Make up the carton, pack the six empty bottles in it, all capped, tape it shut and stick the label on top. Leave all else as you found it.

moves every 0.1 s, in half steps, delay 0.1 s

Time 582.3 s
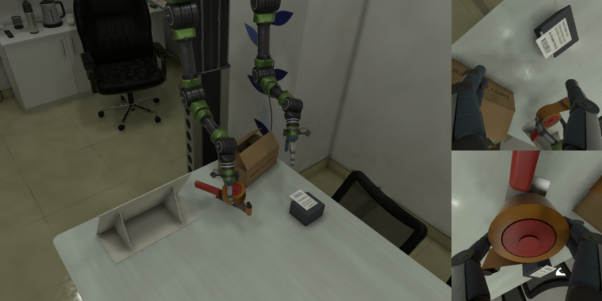C539 R518812564526596513521481596098t500444645i512559647m488560647e468739647 L582788603503598479491479403122t500570646i512432647m488431647e555742714

R526450494576584473500 L476474546511546485500t500497501m500502501
R524448496576584473500 L476476548509548485500t500498500i500502500m500502500
R522444498574584473500 L476474548507548485500t500497500
R522444500574584473500 L479476550507548485500t500492501i500505501m500505500
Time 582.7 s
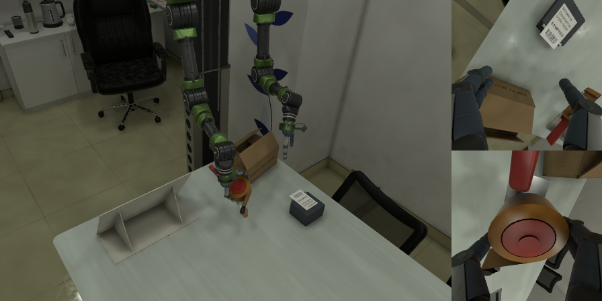C539 R523805563552580532553441561098t500443645i512559647m488559647e470734634 L579784610506598483464486408108t500563646i512438647m488438647e553742718

R522444500574582473500 L481478550505548487500t500499500i500501500m500501500
R522446502576582473500 L483478550505548487500t500498500i500502500m500501500
R522448500576582473500 L483480552505550489500t500503499i500499499m500499499
R524450502576582473500 L483480552503550490500
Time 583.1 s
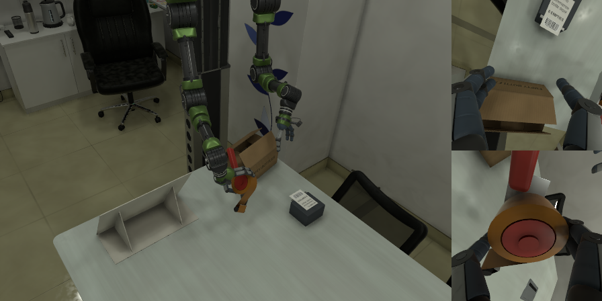C539 R527796563577556529558418504098t500443645i512559647m488559647e468731628 L576780618510598483440492420102t500559646i512440647m488440647e552743722

R524450502576580471500 L483480552501550490500
R524452502576578471500t500538497i500468499m500468499 L483480554501550490500
R524452500575578469500 L483480554499550490500
R524452500577578469500 L485480554499550490500
